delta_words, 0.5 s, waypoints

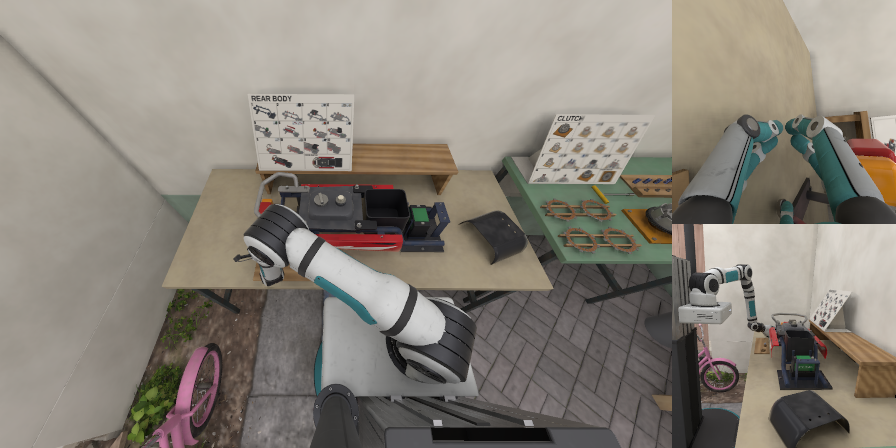R -343 858 486, -47 36 81, 77 -28 57, 84, tips 0 -16 146, 16 -5 147, 10 13 147, -65 98 129, -15 -5 147. Base. Head 0 57. Camera 906, 0 84 54, 100 0 0

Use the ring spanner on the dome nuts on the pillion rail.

R left 25 up 1 near 16 tipnear 1 tipleft 1 close 5i500500500m500500500r495486506l500500500
